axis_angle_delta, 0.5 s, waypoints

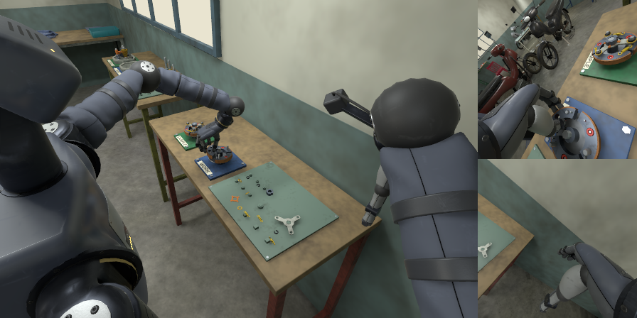R 506 -275 356, 0 0 -100, 100 0 0, 96, tips 15 -12 123, 21 106 124, 4 106 125, -13 107 122, -28 104 102. L 519 409 72, 0 1 -100, 83 -56 0, 17, tips 15 -31 125, 24 -62 125, 6 -62 125, -10 -43 56, -22 -42 51. Base. Camera 131 -389 672, 45 67 -60, 83 -56 0

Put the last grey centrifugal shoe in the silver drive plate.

right position: 0.0 0.0 0.0; rotation: 0.11 0.08 0.99 0.3
left position: 0.1 -0.3 0.0; rotation: 0.01 0.00 1.00 5.3; gripper: 0.2; thumb: 0.2 -1.8 -0.6; index: -0.1 0.8 -0.3; middle: -0.1 0.8 -0.4; ring: 0.0 0.0 0.0; little: 0.0 0.0 0.0
base: 0.0 0.0 0.1
